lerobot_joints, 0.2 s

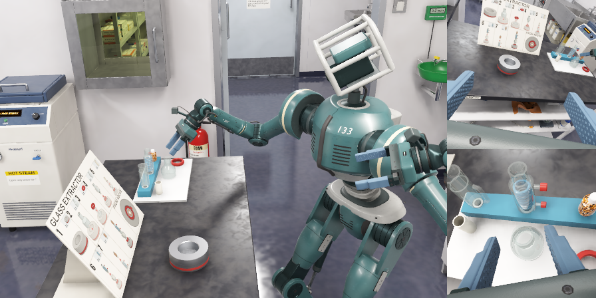R joints -5 53 36 112 -128 83 9, 438 -542 130, 67 -15 -73, -22 -97 0, 55. L joints 9 58 56 135 -62 87 7, 300 288 358, 63 -70 -33, -71 -69 12, 110. Torso joints 368. Base. Camera 1079 943 887, -46 -78 -43, -85 52 -3
{"right_j1.pos": -4.8, "right_j2.pos": 52.6, "right_j3.pos": 35.6, "right_j4.pos": 111.7, "right_j5.pos": -128.1, "right_j6.pos": 83.4, "right_j7.pos": 8.5, "right_grip.pos": 50, "left_j1.pos": 9.2, "left_j2.pos": 57.8, "left_j3.pos": 55.9, "left_j4.pos": 134.6, "left_j5.pos": -62.3, "left_j6.pos": 87.0, "left_j7.pos": 7.0, "left_grip.pos": 100, "t1.pos": 368.3, "forward.pos": 0.0, "left.pos": 0.0, "turn_left.pos": 0.0}

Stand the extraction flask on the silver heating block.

{"right_j1.pos": -4.8, "right_j2.pos": 51.9, "right_j3.pos": 34.2, "right_j4.pos": 110.7, "right_j5.pos": -129.1, "right_j6.pos": 81.6, "right_j7.pos": 8.2, "right_grip.pos": 42, "left_j1.pos": 9.2, "left_j2.pos": 57.8, "left_j3.pos": 55.9, "left_j4.pos": 134.6, "left_j5.pos": -62.3, "left_j6.pos": 87.0, "left_j7.pos": 7.0, "left_grip.pos": 100, "t1.pos": 368.3, "forward.pos": -0.2, "left.pos": -0.1, "turn_left.pos": 0.0}
